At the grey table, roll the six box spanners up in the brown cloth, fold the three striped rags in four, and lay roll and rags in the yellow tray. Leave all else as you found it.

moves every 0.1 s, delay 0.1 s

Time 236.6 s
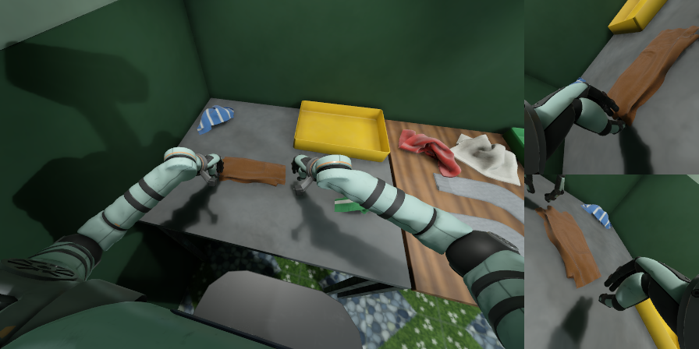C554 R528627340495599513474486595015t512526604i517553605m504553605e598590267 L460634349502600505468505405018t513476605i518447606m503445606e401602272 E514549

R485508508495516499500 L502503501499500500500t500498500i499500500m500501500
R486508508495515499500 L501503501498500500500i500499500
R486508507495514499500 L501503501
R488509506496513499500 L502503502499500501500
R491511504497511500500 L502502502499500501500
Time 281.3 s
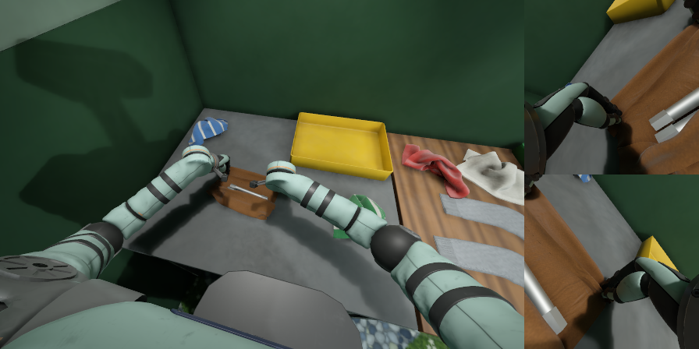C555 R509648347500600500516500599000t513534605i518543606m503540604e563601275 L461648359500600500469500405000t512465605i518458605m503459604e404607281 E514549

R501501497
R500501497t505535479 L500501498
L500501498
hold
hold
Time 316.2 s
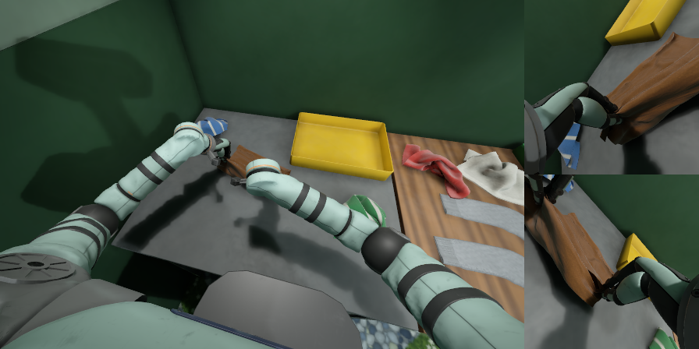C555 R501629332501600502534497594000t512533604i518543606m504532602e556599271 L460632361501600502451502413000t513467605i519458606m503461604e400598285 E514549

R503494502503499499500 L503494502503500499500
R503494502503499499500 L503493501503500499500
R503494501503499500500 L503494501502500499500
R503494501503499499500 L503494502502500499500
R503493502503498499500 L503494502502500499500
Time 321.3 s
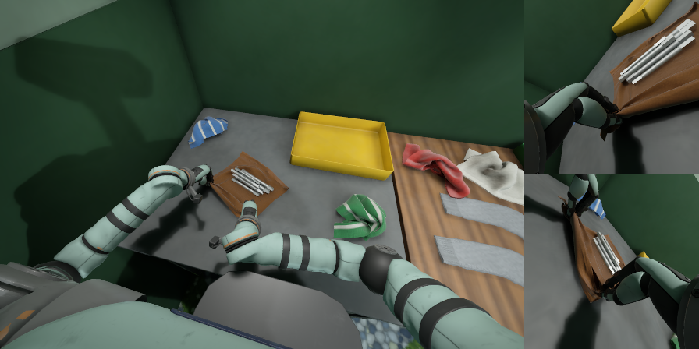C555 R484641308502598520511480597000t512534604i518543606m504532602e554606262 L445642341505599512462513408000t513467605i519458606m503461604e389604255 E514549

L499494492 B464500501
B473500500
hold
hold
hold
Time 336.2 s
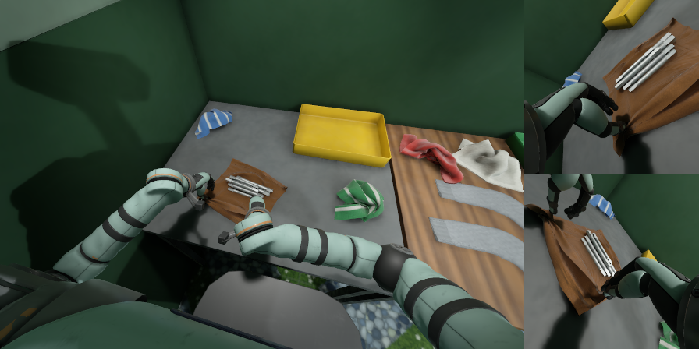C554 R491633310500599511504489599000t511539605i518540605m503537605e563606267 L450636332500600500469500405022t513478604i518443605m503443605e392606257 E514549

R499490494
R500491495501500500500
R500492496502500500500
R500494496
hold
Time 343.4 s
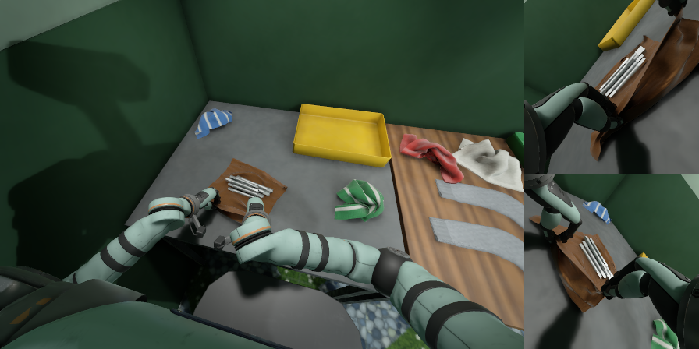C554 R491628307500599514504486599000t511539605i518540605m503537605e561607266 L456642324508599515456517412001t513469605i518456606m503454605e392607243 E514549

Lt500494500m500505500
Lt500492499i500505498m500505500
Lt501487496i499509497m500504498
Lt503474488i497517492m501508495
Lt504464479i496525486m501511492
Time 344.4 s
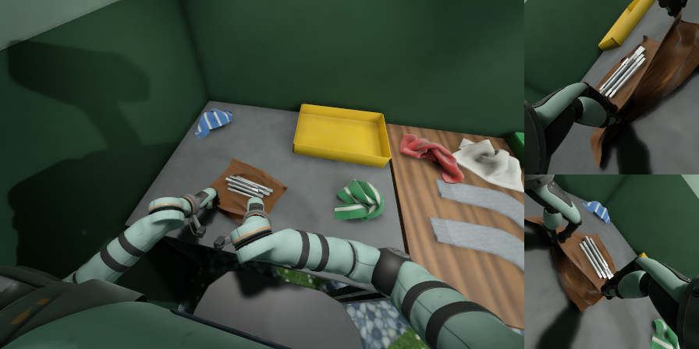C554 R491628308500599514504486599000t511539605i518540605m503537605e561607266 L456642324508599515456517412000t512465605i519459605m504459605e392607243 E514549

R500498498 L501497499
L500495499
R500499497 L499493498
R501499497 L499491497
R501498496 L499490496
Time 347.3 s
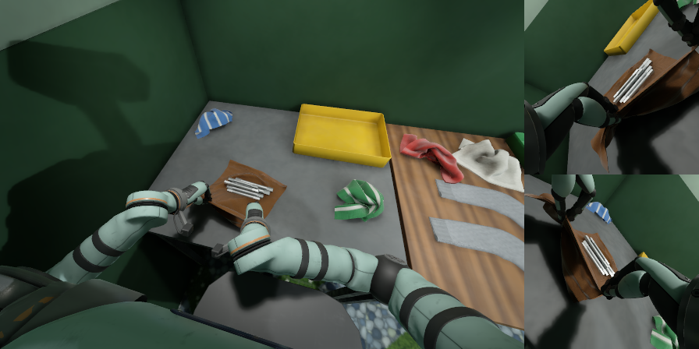C554 R490628303500599514504486599000t511539605i518540605m503537605e560609263 L453628320508599515456517412000t511465605i519459605m504459605e386602244 E514549

hold
hold
hold
hold
hold
hold
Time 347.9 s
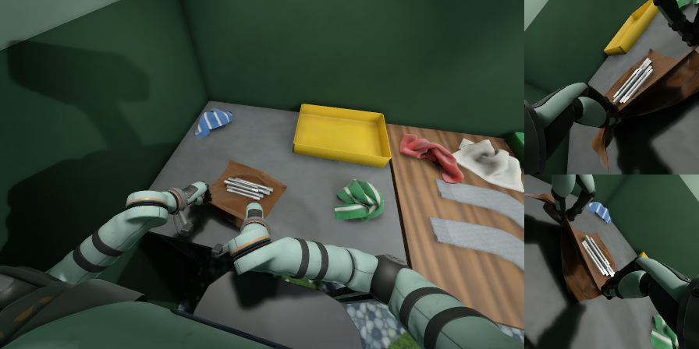C554 R490628303500599514504486599000t511539605i518540605m503537605e560609263 L453628320508599515456517412000t511465605i519459605m504459605e386602244 E514549

hold
hold
hold
hold
hold
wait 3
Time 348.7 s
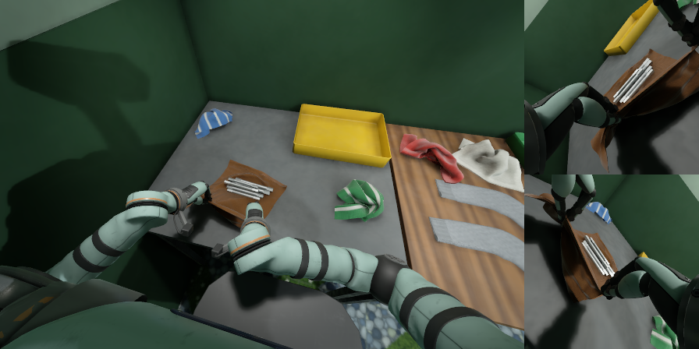C554 R490628303500599514504486599000t511539605i518540605m503537605e560609263 L453628320508599515456517412000t511465605i519459605m504459605e386602244 E514549

hold
hold
hold
hold
hold
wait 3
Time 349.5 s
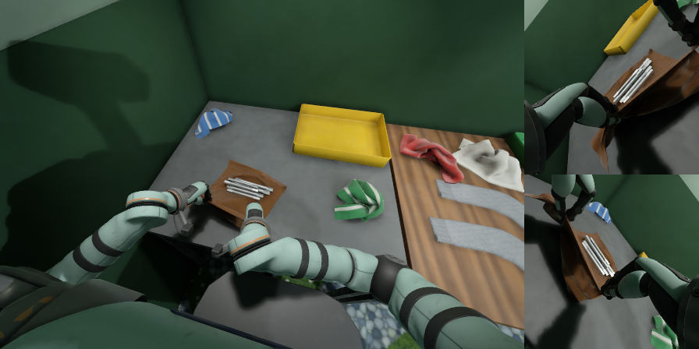C554 R490628303500599514504486599000t511539605i518540605m503537605e560609263 L453628320508599515456517412000t511465605i519459605m504459605e386602244 E514549

R500500499 L500499498
R500502499 L500501498
R500505500 L499505497
R499508501e502496505 L499507496
R499510502e502495506 L499509496
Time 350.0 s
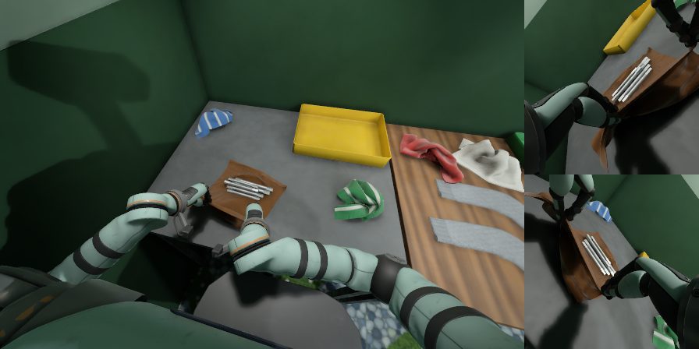C554 R490630304500599514504486599000t511539605i518540605m503537605e560609264 L453630320508599515456517412000t511465605i519459605m504459605e386602243 E514549

R499511502e502496504 L499510497
R499511502e501497503 L499510497
R499510503e500497503 L499510496
R499509502e500498503 L499509496
R499508501e500498503 L499508496
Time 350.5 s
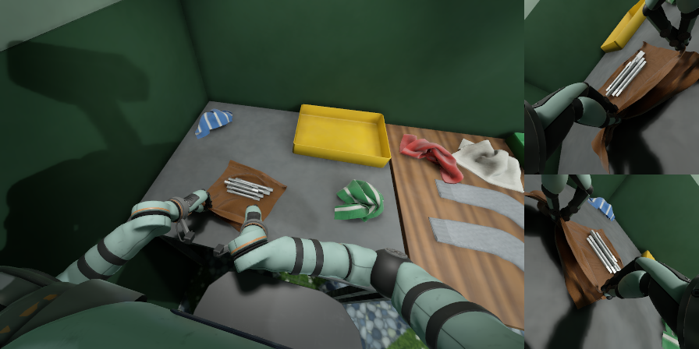C554 R489637306501599514504486599000t511539605i518540605m503537605e561607266 L452637319508599515456517412000t511465605i519459605m504459605e387602239 E514549

R500506501 L499505497
R500503500 L500502498
R500501499 L501501499
hold
hold
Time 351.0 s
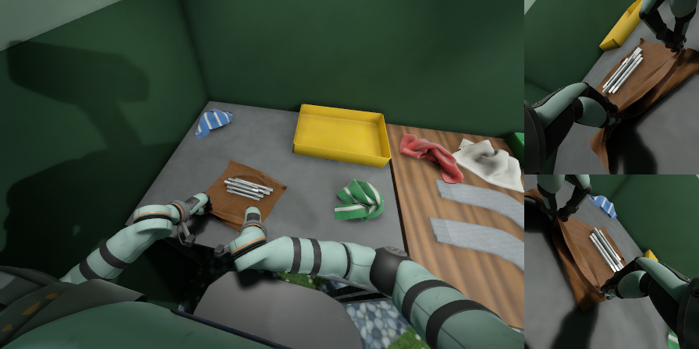C554 R488640306500599514504486599000t511539605i518540605m503537605e561607267 L452640318508599515456517412000t511465605i519459605m504459605e388602237 E514549

hold
L501498500 B499500500
L501498502 B497500500
L502498504 B494500500
L503498507 B491500500
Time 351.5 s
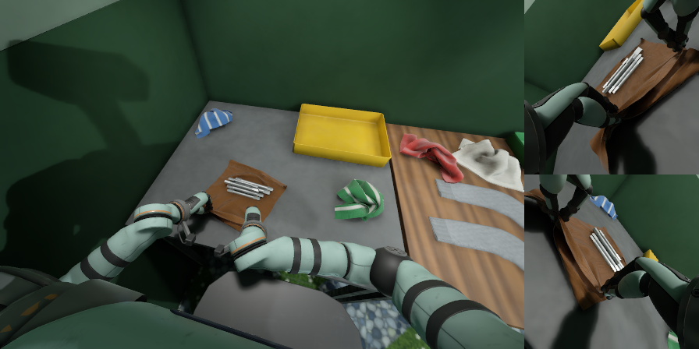C554 R488640306500599514504486599000t511539605i518540605m503537605e561607266 L452640318508599515456517412000t511465605i519459605m504459605e388603237 E514549

L503498509 B489500500
L503498510 B488500500
L504498512 B486500500
L504498513 B485500500
L504498512 B486500500
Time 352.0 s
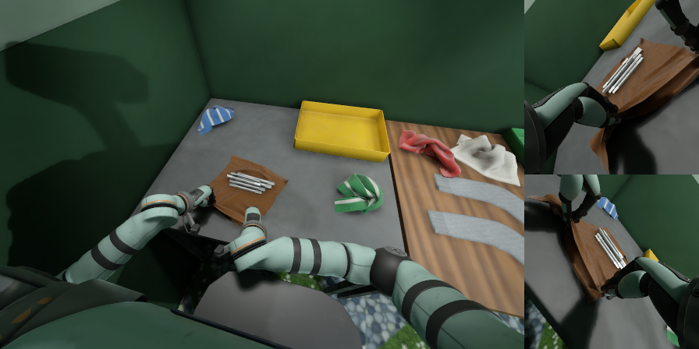C554 R492639303500599514504486599000t511539605i518540605m503537605e566606264 L458639322508599515456517412000t511465605i519459605m504459605e394603241 E514549

L504498511 B487500500
L504499511 B487500500
L503499510 B489500500
L502498508 B491500500
L502498506 B493500500
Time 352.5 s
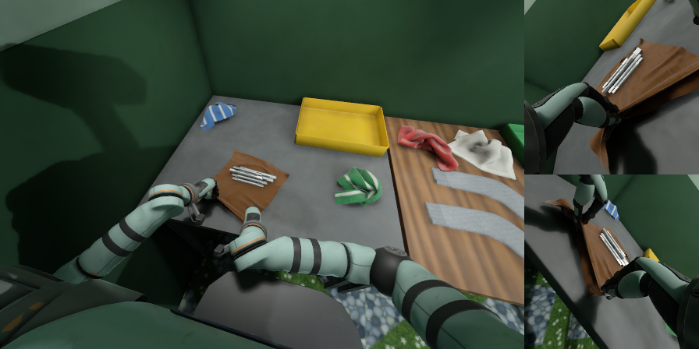C554 R489642305500599514505486599000t511539605i518540605m503537605e563609265 L457642331508599515455517412000t511465605i519459605m504459605e392608251 E514549

B496500500
hold
L500499500
hold
hold
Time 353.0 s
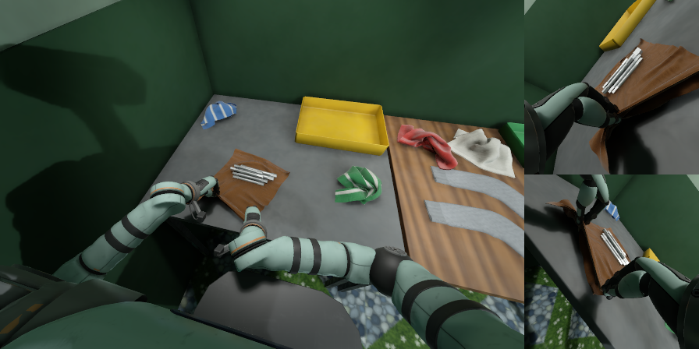C554 R490643306500599514505486599000t511539604i519540605m503537605e562609265 L457642333508599515455517412000t512465605i519459605m504459605e393609252 E514549

hold
R500499498 L500499498
R500501499 L500501498500499500500
R500503499 L499503497500497500500t506465479
R499504499 L498504495501497500500
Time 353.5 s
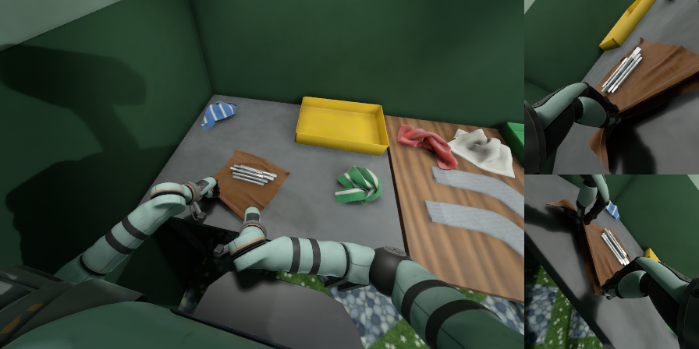C554 R489644306501599514505486599000t511539604i519540605m503537605e562609265 L457643332508599515457517411000t511465605i519459605m504459605e394609251 E514549

R499504498 L498505495501497500500
R499504498 L498505495500497500500
R499503499 L498503496500497500500
R499501499 L499502497
hold
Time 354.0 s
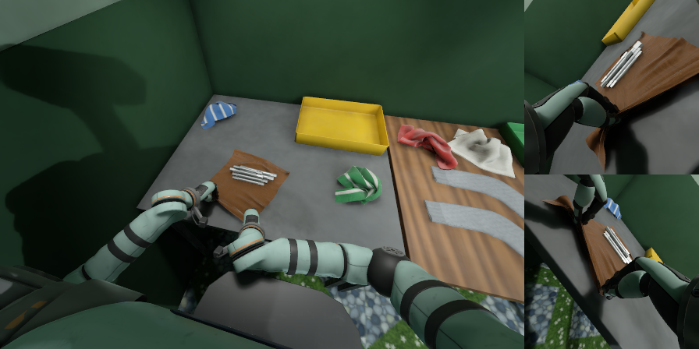C554 R488646306501599514505486599000t511539604i518540605m503537605e561609265 L456646330507598516462518409000t511465605i519459605m504459605e395611247 E514549

hold
R501499499
hold
Rt506534480
Rt505528485i497482490m501494495 Lt505471484i497518490m500508495
Rt503507496i499500499m500507500 Lt503490495i499502498m500496499
Rt502488500i500514501m500517501 Lt502510499i500486501m501486500
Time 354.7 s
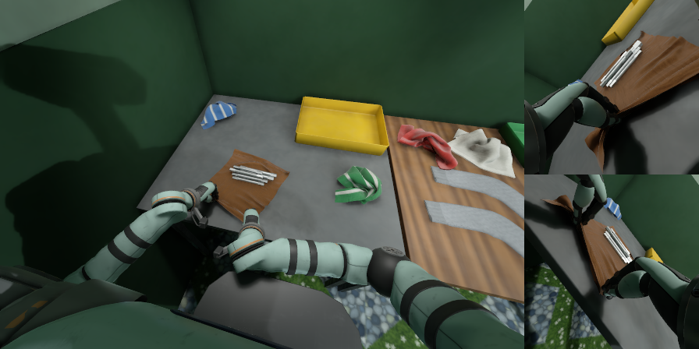C554 R488646305500599514505486599000t511539604i518541605m503537604e561609265 L456646330507598516462518409000t511465605i518459605m502459605e395611246 E514549

Rt502483500i500518501m499517501 Lt502516500i500482500m502483500
Rt502477501i499518499m500513501 Lt502520501i499481500m502485500
Rt500485500i499510499m500509500 Lt500511501i499490500m500493500
Rt500493500i499503500 Lt500504500i500497500
Rt499499500i500499500 Li500501500
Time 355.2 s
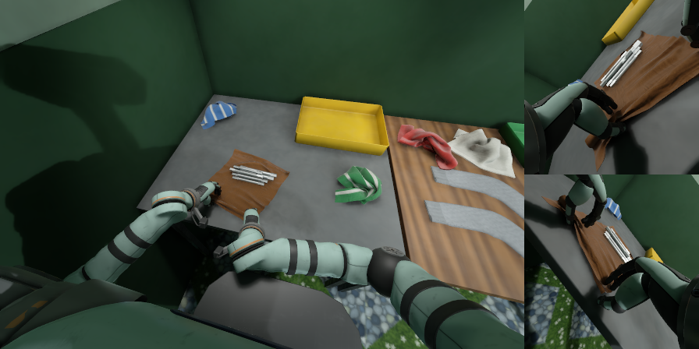C554 R488646305500599514505486599026t513520604i518560605m503557605e561609265 L456646330507598516462518409028t513481605i517440605m504441605e395611246 E514549

Lt500499500
Rt500501500
hold
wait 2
R500496499 L501496499
R500494499 L501493499
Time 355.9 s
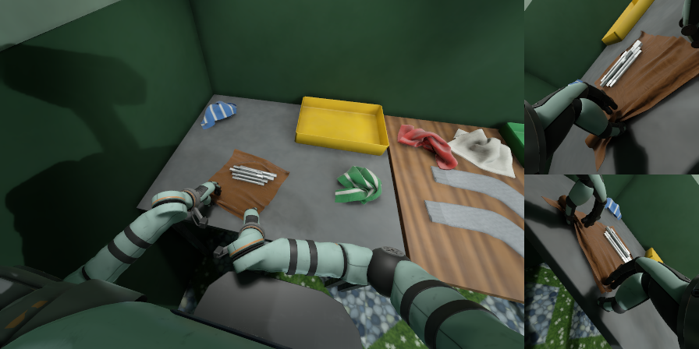C554 R488646305500599514505486599027t513520604i518559605m503559605e561609265 L456646330507598516462518409027t513480605i518441605m503441605e395611246 E514549

R501491499 L500490499
R501487499 L500488499
R503486501 L501486501500500501500
R506486502e504497504 L501486502499499501500
R510487505499500500500 L502487504
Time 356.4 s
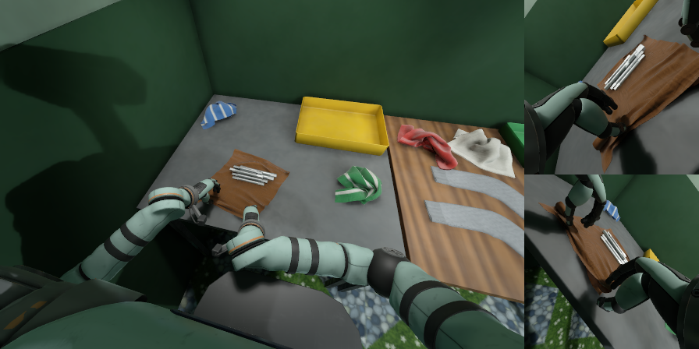C554 R489641306500599514505486599027t513520604i518559605m503559605e561609265 L456641330507598516462517409027t513480605i518441605m503441605e395610248 E514549

R513488508499499500500 L503490506498499501500
R515489509499499500500 L503491507497498501500
R516489510499499500500 L502491508498498501500
R516489510499499500500 L502491508498499501500
R516490510498499500500 L503492508498499501500
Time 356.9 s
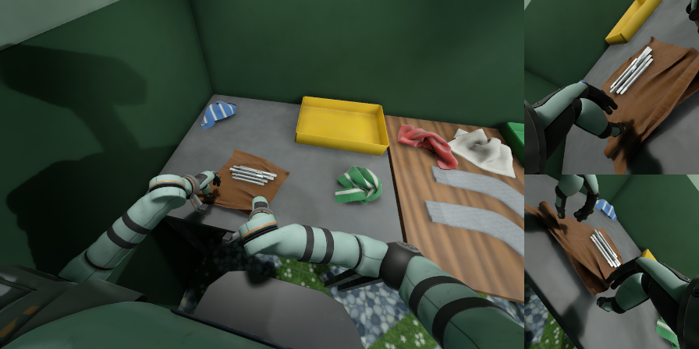C555 R496635310500599512503488599027t513520604i518559605m503559605e568607267 L457636334505599512464513408027t513480605i518441605m503441605e396611255 E514549

R514491510e512491507 L503493507498498501500
R513491508499499500500 L502493506498499501500
R510493505 L502494504499499501500
R506495503 L501496502
hold
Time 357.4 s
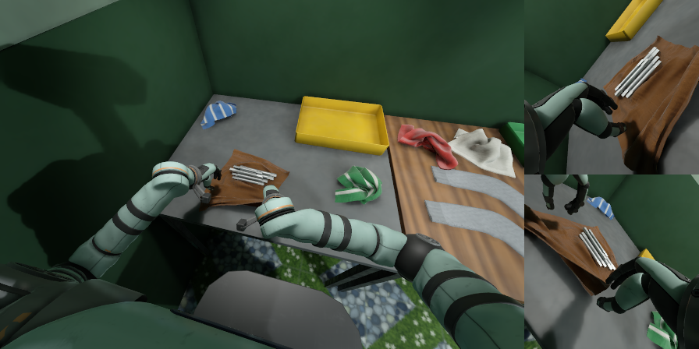C555 R503631315500600509501491600027t513520604i518559605m503559605e574603270 L458633338503600509466509406027t513480605i518441605m503441605e398611261 E514549

L501498499500500500500
L501498499
R501499499
hold
hold
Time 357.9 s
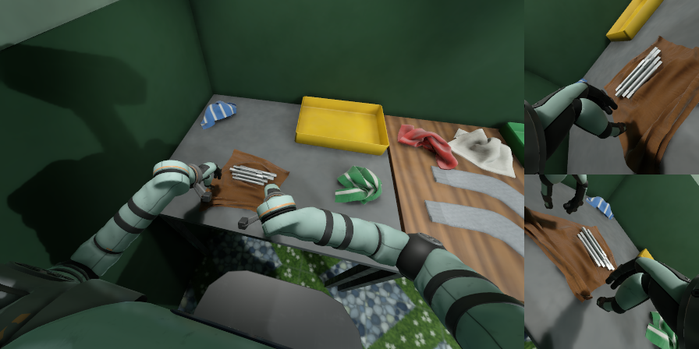C555 R503631316500600509502491600027t513520604i518559605m503559605e575602270 L458633338503600509466509406027t513480605i518441605m503441605e398611262 E514549

hold
hold
hold
hold
hold
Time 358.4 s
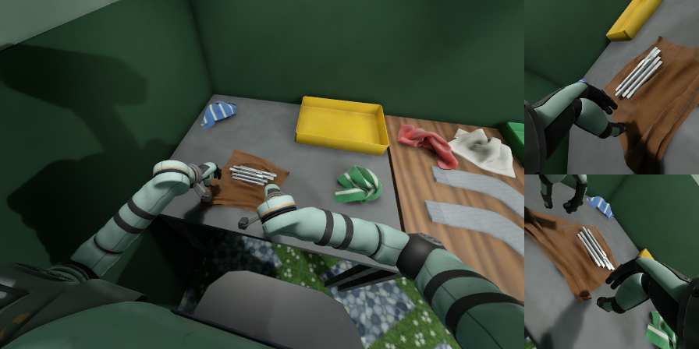C555 R503631316500600509502491600027t513520604i518559605m503559605e575602270 L458633338503600509466509406027t513480605i518441605m503441605e398611262 E514549

hold
R503498504500501500500t500501500i500499500m500499500 L502498504t500502500i500498500m500498500
R505498511500503500500t500503500 L504496511500501500500
R508498520500505500500t500501500 L507495520t500502500
R511497528500506500500t500504500i500498500m500499500e500489510 L510494529500502500500
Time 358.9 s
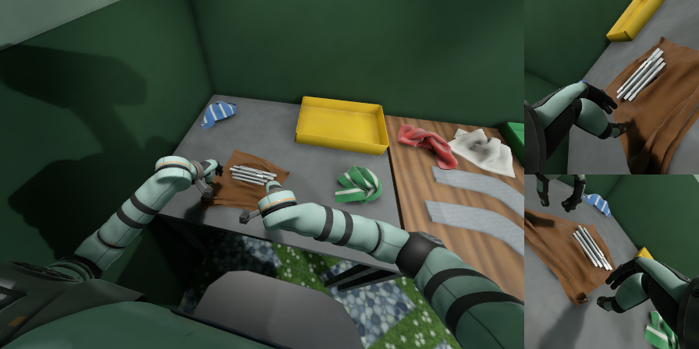C555 R505631320500600509505491599024t513521604i518558605m503558605e575602271 L459632342503600508465509407030t513482605i518439605m503439605e399611265 E514549

R513497534500507500500t500499500i500500501m501500500e499486512 L512493534500503500500
R514497537500508500500e497486512 L513493537
R514499537501508500500e495487512 L514496538501502500500
R513502537501508500500e492488512 L515499538
R511506536501509500500m499500500e488489512 L516503537
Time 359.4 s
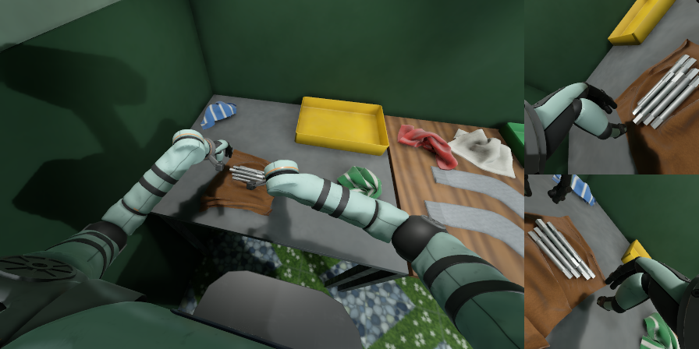C555 R513631342502600508521492597025t513521604i518558606m504558605e572594278 L467631364503600508462508408031t512482605i518439605m503439605e410607285 E514549

R509510535501509500500e484489511 L516505536
R508510532501508500500e483489510 L515507533
R507509528501507500500 L513506528
R505506520501505500500 L510504520
R504503512501503500500 L507502512
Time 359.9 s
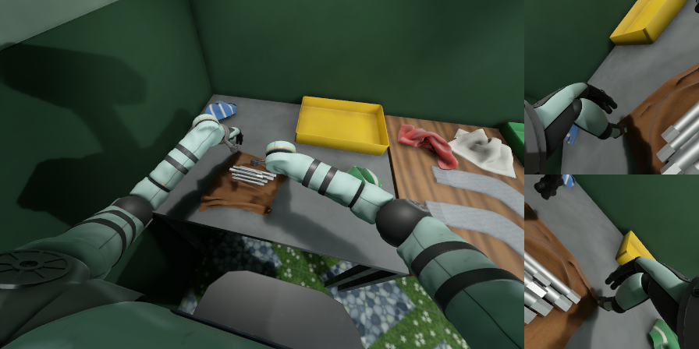C555 R517637358503600508534492594025t513521604i518558606m503558605e565589282 L473635381503600508462508408031t512482605i518439605m503439605e420604295 E514549

L504500505
R501499500
hold
hold
R500501499499501501500t500502500i500498499m500498500
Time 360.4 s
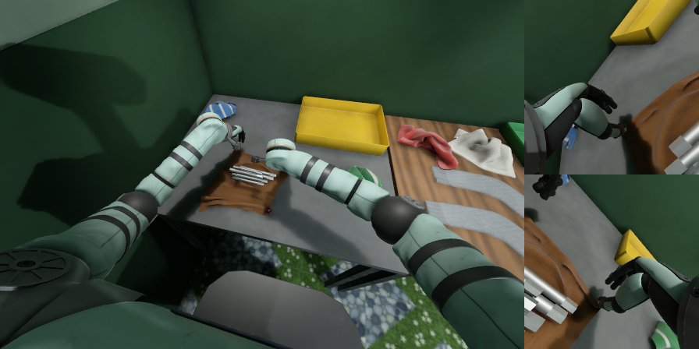C555 R517638360503600508536491593025t513521604i518558606m503558605e562588283 L475636383503600508462509408031t512482605i518439605m503439605e423603298 E514549

R500505499498502501500t500503500i500495499m500499500
R501508499496503502500t500501500i500498499m500499500
R501511500495504502500t500503500i500497500m500499500
R501510500496504502500t500500501i500501500
R501508499498503501500
